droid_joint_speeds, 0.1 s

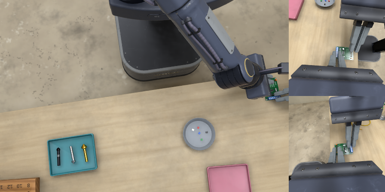R joints -33 51 -3 86 42 36 89, 472 192 31, 2 70 -71, 100 -2 0, 5. L joints 5 36 -12 82 23 68 65, 523 220 22, 0 -56 -83, -100 1 0, 7. Torso joints 421. Camera 592 -191 777, -17 3 -99, 15 99 1

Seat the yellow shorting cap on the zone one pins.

[0.01, 0.02, 0.01, 0.01, 0.01, -0.02, -0.02, 1.00, 0.00, 0.00, 0.00, 0.00, 0.00, 0.00, 0.00, 1.00, 0.000]
